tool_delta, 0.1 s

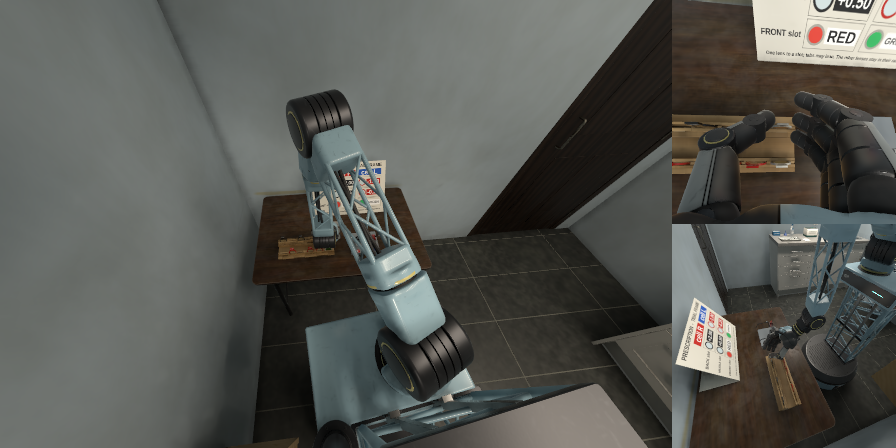R -46 907 676, -1 73 68, 100 -5 7, 22, tips 0 -24 175, 30 22 178, 0 21 178, -30 21 178. Camera 1021, 0 79 62, 100 0 0

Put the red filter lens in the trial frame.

R497499503500500500499t500500500i500500500m500500500r500500500
